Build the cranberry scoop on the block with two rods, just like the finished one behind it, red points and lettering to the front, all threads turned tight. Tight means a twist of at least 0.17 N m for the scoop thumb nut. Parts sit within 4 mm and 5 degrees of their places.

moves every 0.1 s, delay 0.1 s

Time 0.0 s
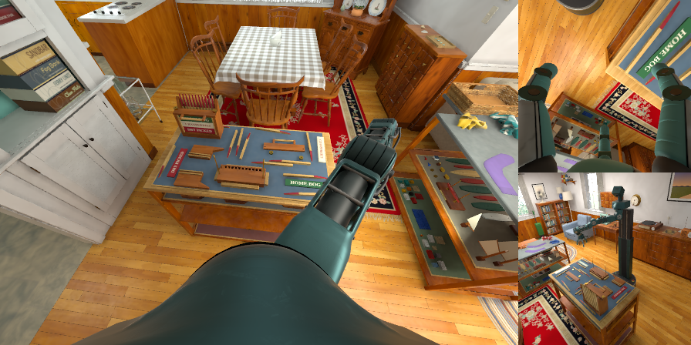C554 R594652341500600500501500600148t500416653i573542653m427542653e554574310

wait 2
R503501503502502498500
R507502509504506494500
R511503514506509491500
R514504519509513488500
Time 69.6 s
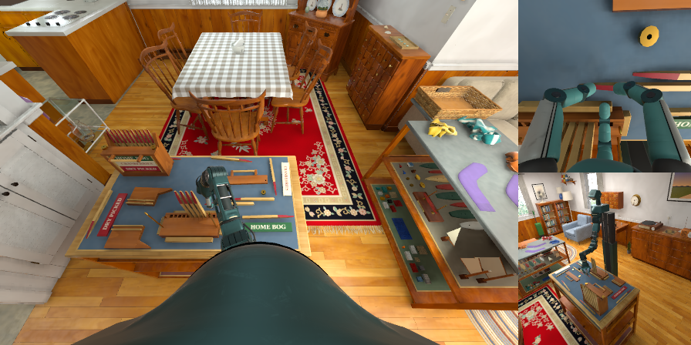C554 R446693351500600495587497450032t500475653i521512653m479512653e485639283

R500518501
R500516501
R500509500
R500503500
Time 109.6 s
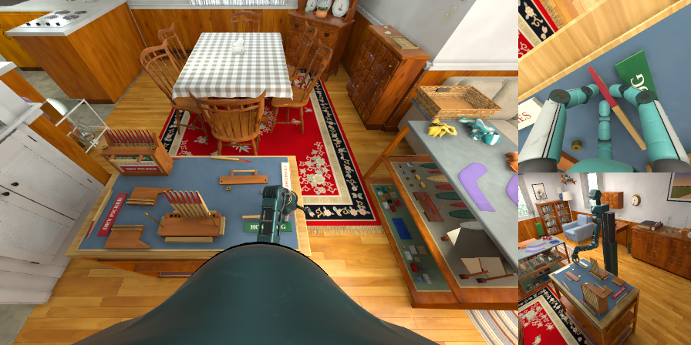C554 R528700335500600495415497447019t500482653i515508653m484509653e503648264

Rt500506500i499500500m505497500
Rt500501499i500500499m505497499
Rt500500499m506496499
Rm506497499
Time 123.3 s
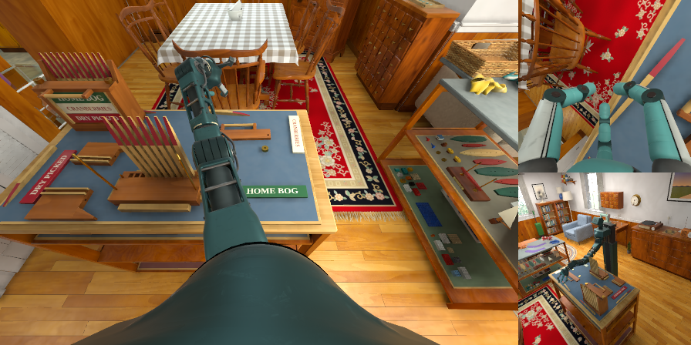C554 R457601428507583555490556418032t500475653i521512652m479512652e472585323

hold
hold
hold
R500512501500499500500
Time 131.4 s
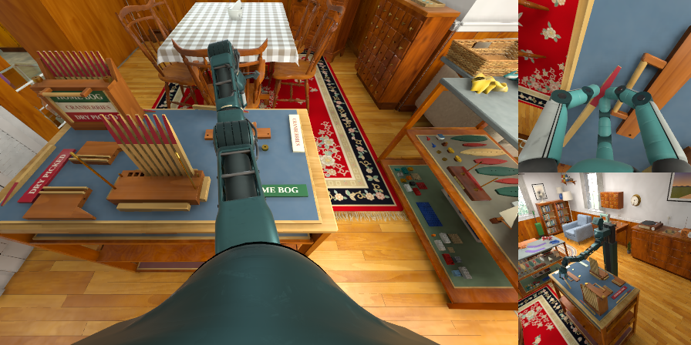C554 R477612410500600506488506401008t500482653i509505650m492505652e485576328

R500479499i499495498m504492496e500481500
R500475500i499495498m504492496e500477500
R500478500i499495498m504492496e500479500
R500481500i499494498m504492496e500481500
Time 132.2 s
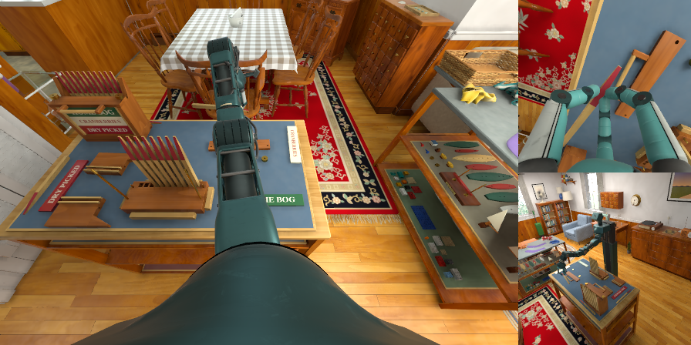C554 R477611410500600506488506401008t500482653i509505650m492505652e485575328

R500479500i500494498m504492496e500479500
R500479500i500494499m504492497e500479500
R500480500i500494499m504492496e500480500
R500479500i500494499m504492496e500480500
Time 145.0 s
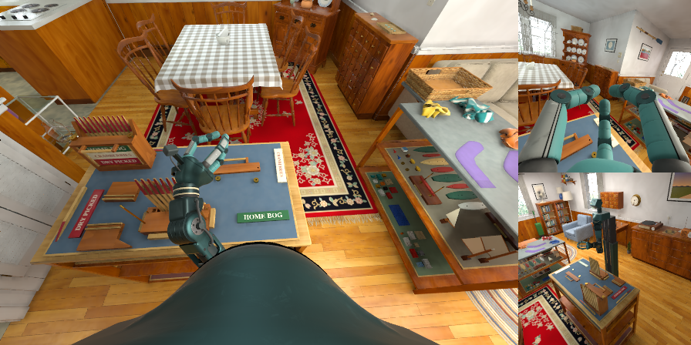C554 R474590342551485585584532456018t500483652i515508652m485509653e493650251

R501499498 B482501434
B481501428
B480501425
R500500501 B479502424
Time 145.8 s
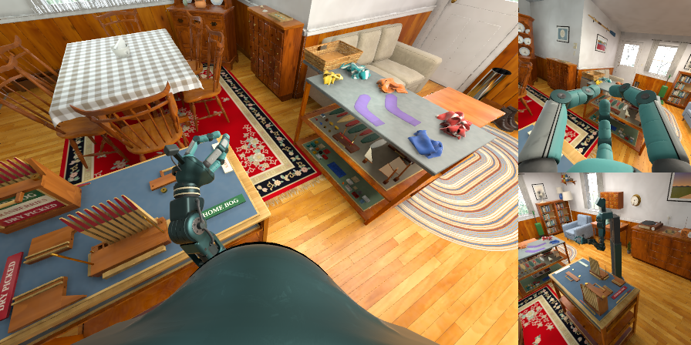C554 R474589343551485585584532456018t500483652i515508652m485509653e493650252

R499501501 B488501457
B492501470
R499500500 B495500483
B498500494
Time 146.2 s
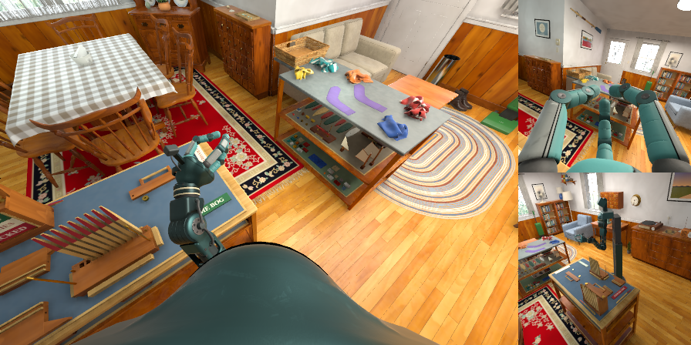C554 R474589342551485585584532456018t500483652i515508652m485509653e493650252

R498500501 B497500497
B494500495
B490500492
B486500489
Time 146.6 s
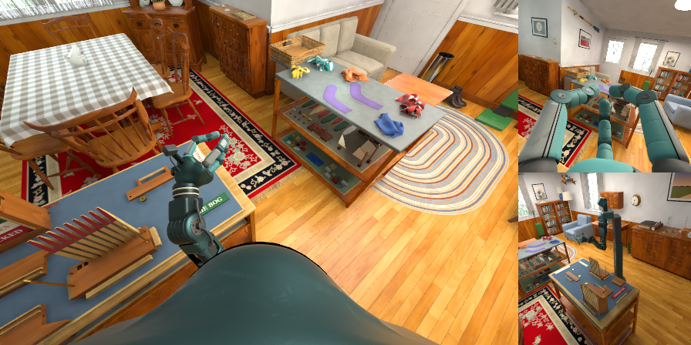C554 R474589342551485585584532456018t500483652i515508652m485509653e493650251

B482501486
B478501482
B475501481
B472501479
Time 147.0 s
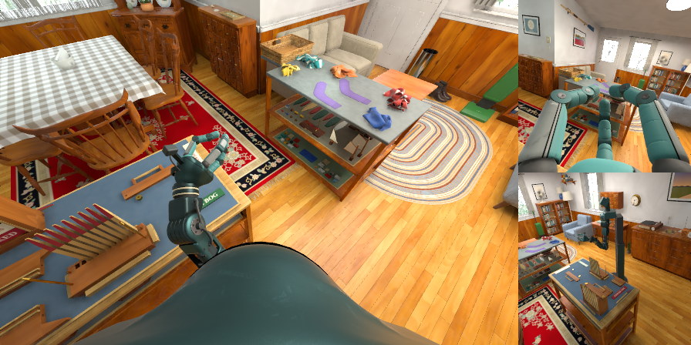C554 R474589342551485585584532456018t500483652i515508652m485509653e493650252

R501500499 B468501476
B464501473
B461501470
B458502466
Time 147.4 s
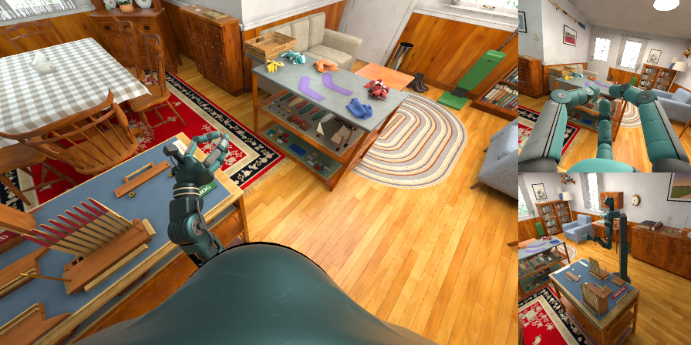C554 R474589342551485585584532456018t500483652i515508652m485509653e493650251

B455502464
B452502463
B449502461
B446502457
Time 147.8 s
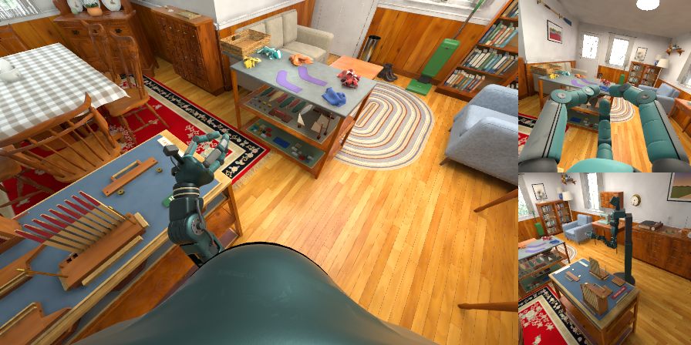C554 R474589342551485585584532456018t500483652i515508652m485509653e493650251

B444503455
B442503453
R500500500 B439503452
B437503451
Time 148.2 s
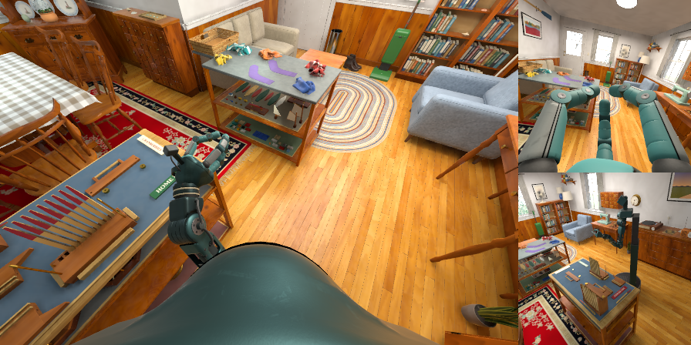C554 R474589342551485585584532456018t500483652i515508652m485509653e493650251

B435504448
B433504446
B431504446
B429504445
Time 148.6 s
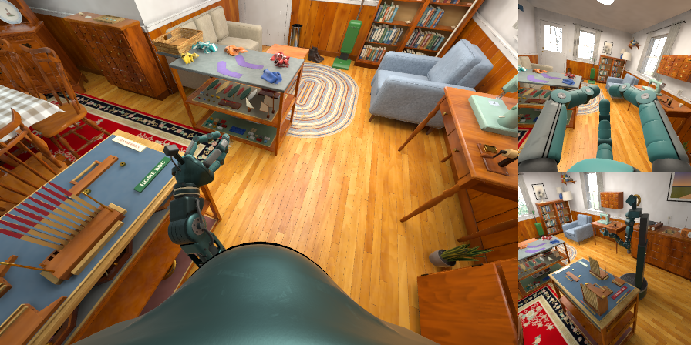C554 R474589342551485585584532456018t500483652i515508652m485509653e493650251

B429504444
B427504443
B426504442
B425505440
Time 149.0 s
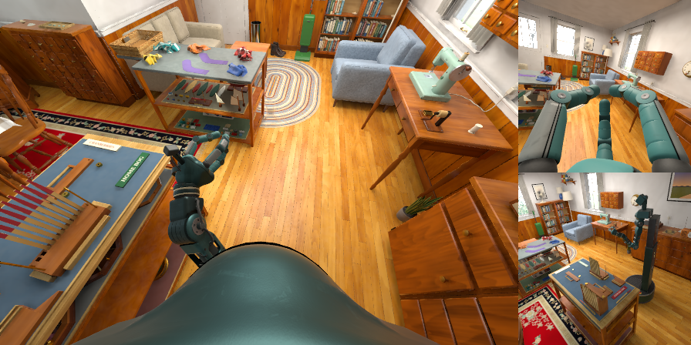C554 R474589342551485585584532456018t500483652i515508652m485509653e493650251

B425505440
B425505442
B424505442
R499500500 B424505442
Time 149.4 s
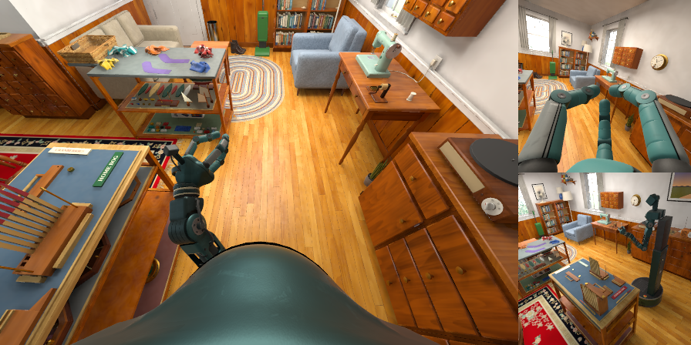C554 R474589342551485585584532456018t500483652i515508652m485509653e493650252

B424505442
B425504443
B425504444
B426504443
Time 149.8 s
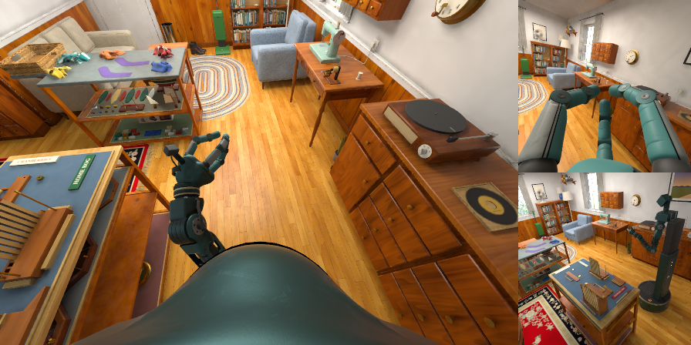C554 R474589342551485585584532456018t500483652i515508652m485509653e493650252

B427504443
B428504445
B429504446
B430503447
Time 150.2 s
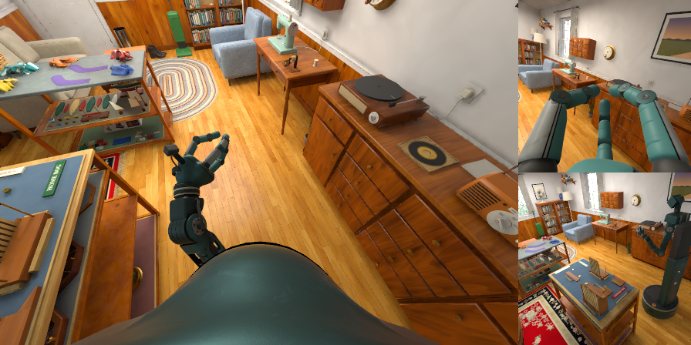C554 R474589342551485585584532456018t500483652i515508652m485509653e493650252

B432503449
B433503449
B435503449
B438503452
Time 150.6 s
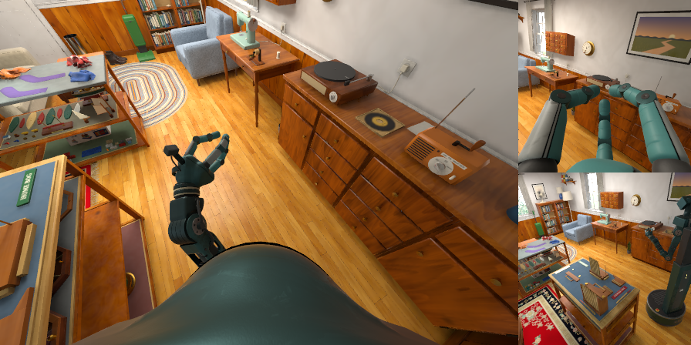C554 R474589342551485585584532456018t500483652i515508652m485509653e493650252

B440503453
B442502456
B444502458
R499500500 B447502459
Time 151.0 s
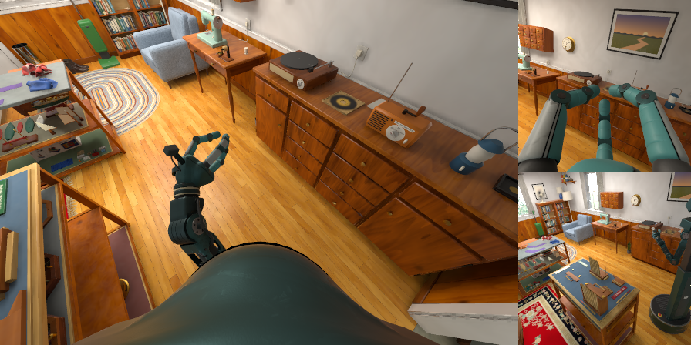C554 R474589342551485585584532456018t500483652i515508652m485509653e493650252

B450502461
B453502464
B456501467
B459501469
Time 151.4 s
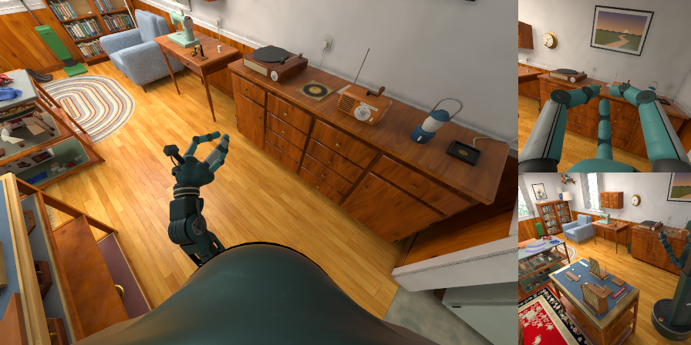C554 R474589342551485585584532456018t500483652i515508652m485509653e493650252

R499500501 B462501471
B466501473
B469501477
B473501479
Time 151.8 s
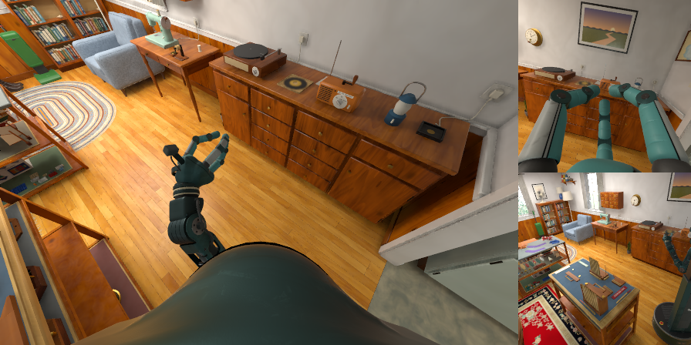C554 R474589342551485585584532456018t500483652i515508652m485509653e493650252

B476500483
R499501501 B480500486
B483500487
B487500488
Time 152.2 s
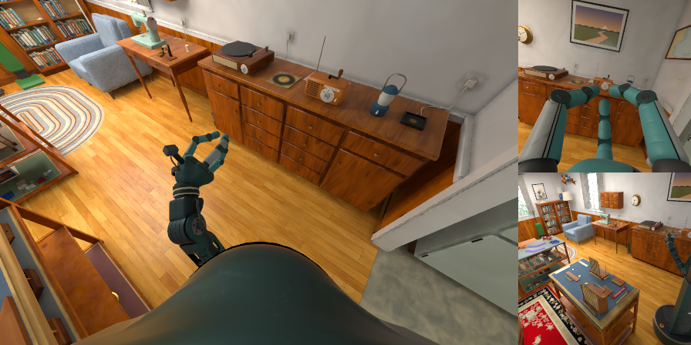C554 R474589342551485585584532456018t500483652i515508652m485509653e493650252

R500500501 B491500491
B495500494
B498500496
B500500490
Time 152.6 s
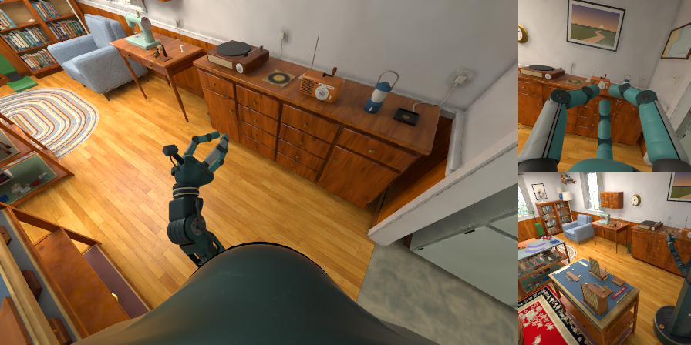C554 R474589342551485585584532456018t500483652i515508652m485509653e493650252

B501500478
R501500500 B501500464
R502500500 B501500452
B501500443
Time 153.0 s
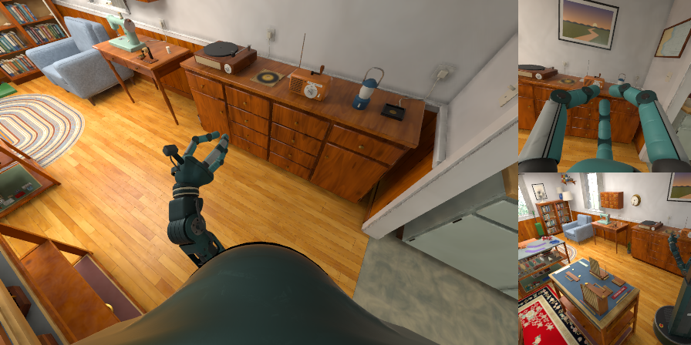C554 R474589342551485585584532456018t500483652i515508652m485509653e493650252

B502500435
B502500429
B502500425
R501500500 B502500424
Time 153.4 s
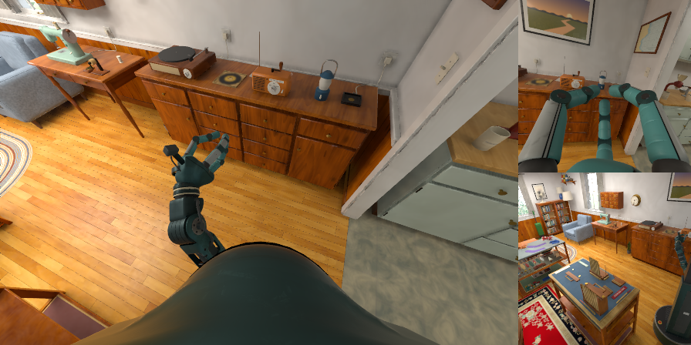C554 R474589342551485585584532456018t500483652i515508652m485509653e493650252

R501500500 B502500426
B502500430
B502500437
B502500446
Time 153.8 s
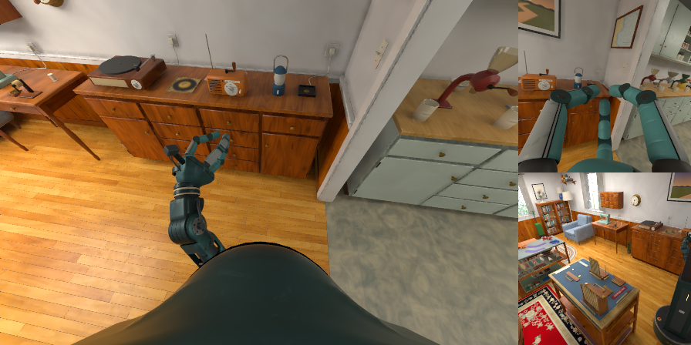C554 R474589342551485585584532456018t500483652i515508652m485509653e493650252

B502500456
B501500468
R499500499 B501500482
B500500495
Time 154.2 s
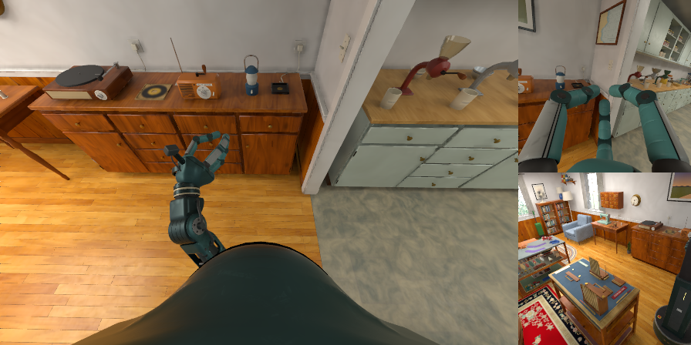C554 R474589342551485585584532456018t500483652i515508652m485509653e493650252

R498500499 B497500501
B492500501
R500499499 B487500501
B482500502
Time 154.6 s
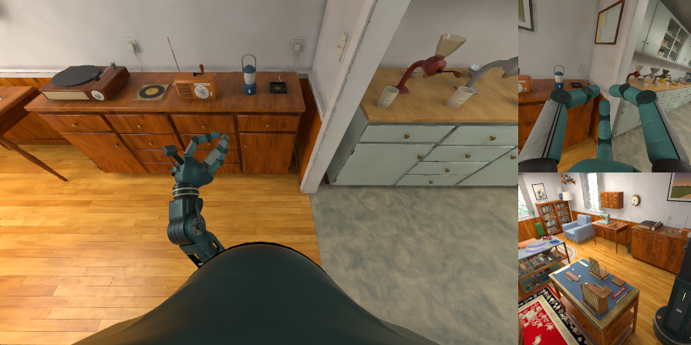C554 R474590342551485585584532456018t500483652i515508652m485509653e493650251

B477500502
B472500502
B468500502
B464500502
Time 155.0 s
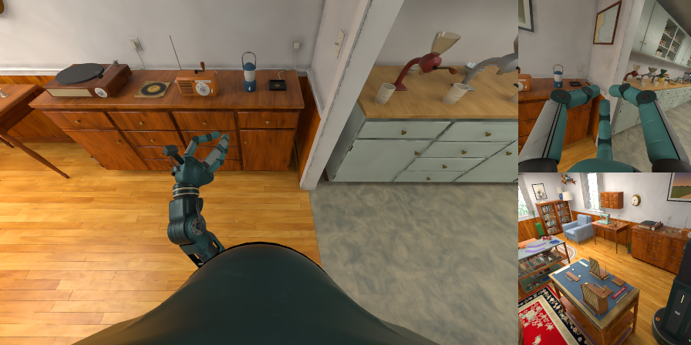C554 R474589342551485585584532456018t500483652i515508652m485509653e493650251

B460500502
B455500502
B451500501
B448500501
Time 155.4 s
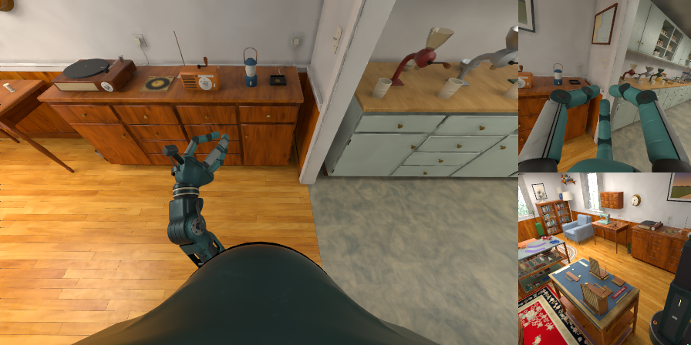C554 R474589342551485585584532456018t500483652i515508652m485509653e493650251

B445500501
B442500501
B439500501
B436500501
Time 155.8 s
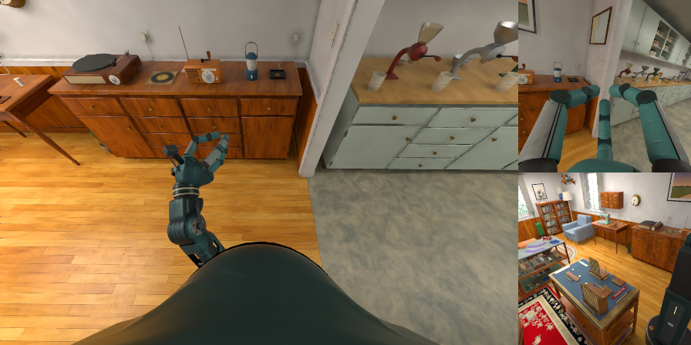C554 R474589342551485585584532456018t500483652i515508652m485509653e493650251

B433500500
B431500500
B430500501
B428500501
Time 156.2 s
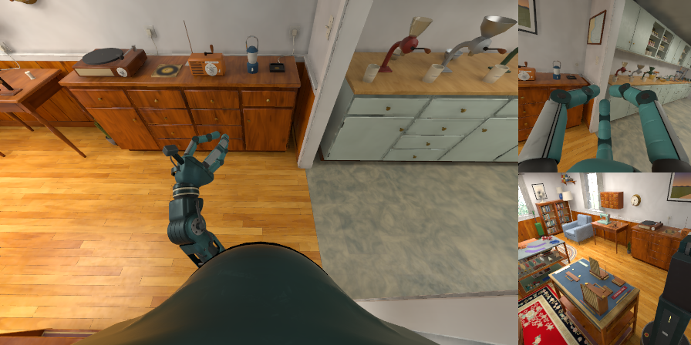C554 R474589342551485585584532456018t500483652i515508652m485509653e493650252

B427500501
B425500500
B425500500
B425500501
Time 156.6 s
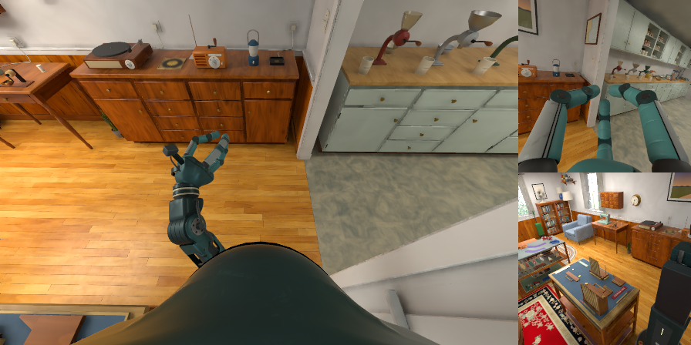C554 R474589342551485585584532456018t500483652i515508652m485509653e493650252

B425500501
B425500501
B426500500
B427500501
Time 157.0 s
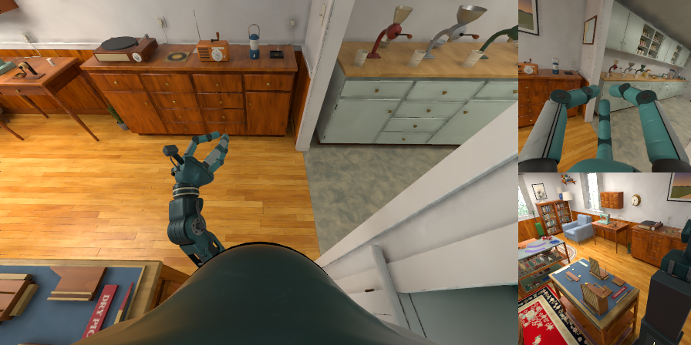C554 R474589342551485585584532456018t500483652i515508652m485509653e493650251

B427500501
B429500501
B431500500
B434500500
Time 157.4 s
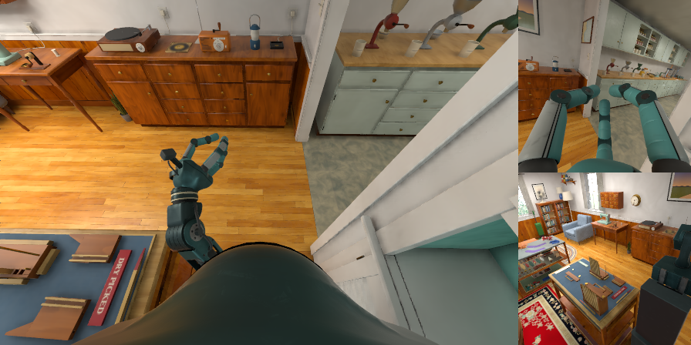C555 R474589338551485585584532456018t500483652i515508652m485509653e494650246

B437500500
B439500501
B441500503
B445500501
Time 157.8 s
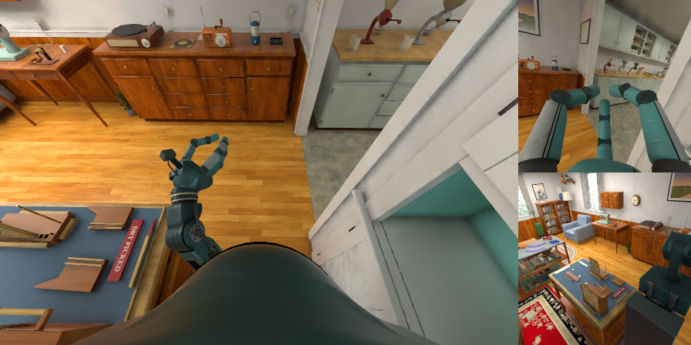C555 R474590337551485585584532455018t500483652i515508652m485509653e494650243

B449500500
B452500500
B457500500
B461500500
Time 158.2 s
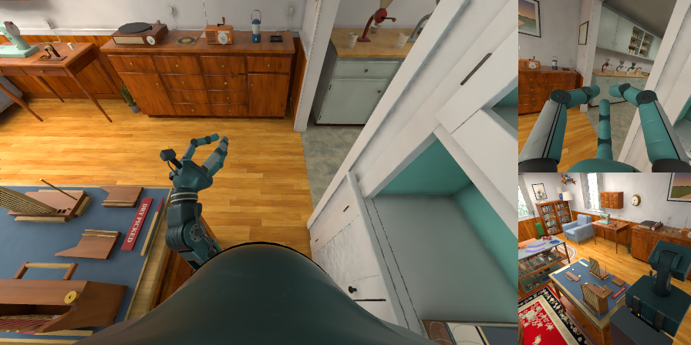C555 R474589337551485585584532456018t500483652i515508652m485509653e494650245

B465500500
B468500500
B471500501
B476500500
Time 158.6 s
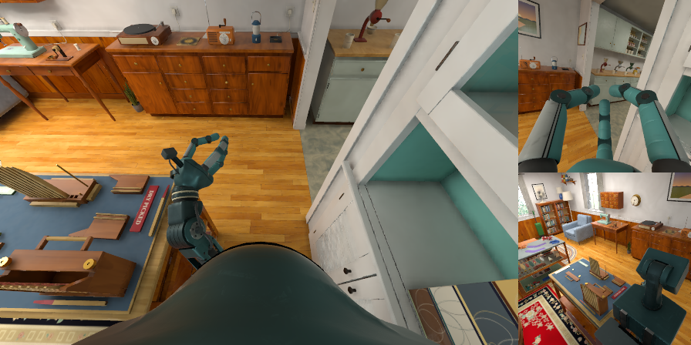C554 R474589342551484585584533456018t500483652i515508652m485509653e493651254

B483500500
B489500499
B494500499
hold
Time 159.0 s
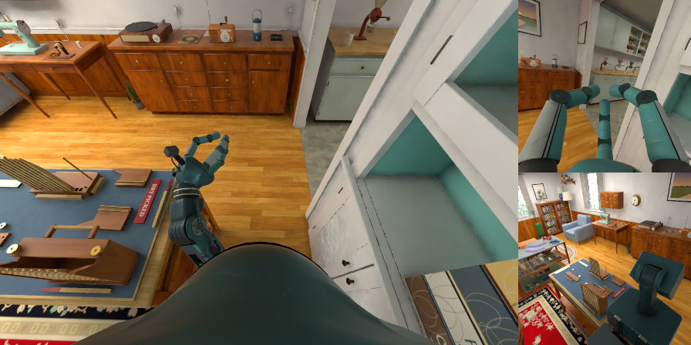C554 R474590342551485585584532455018t500483652i515508652m485509653e493651250

B499500504
B500500512
B500500523
R499502501 B500500532
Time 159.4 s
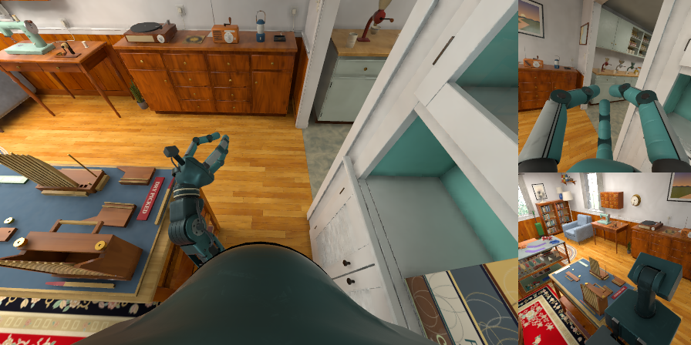C554 R474590342551485585584532456018t500483652i515508652m485509653e493651251

B500500541
B500500549
B500500556
R499502501500499500500 B500500563
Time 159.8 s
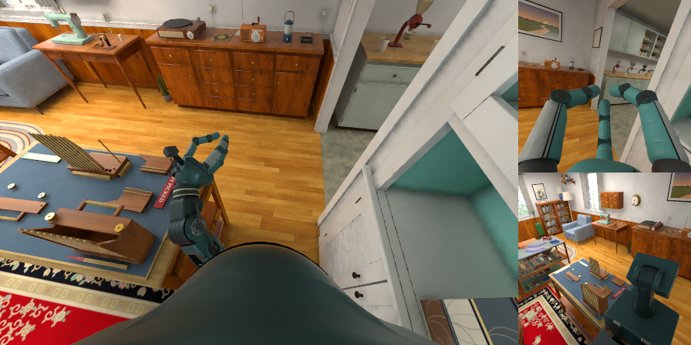C554 R474590342551485585584532456018t500483652i515508652m485509653e493651252

B500500569
B500500573
R499501499 B500500576
B501500580
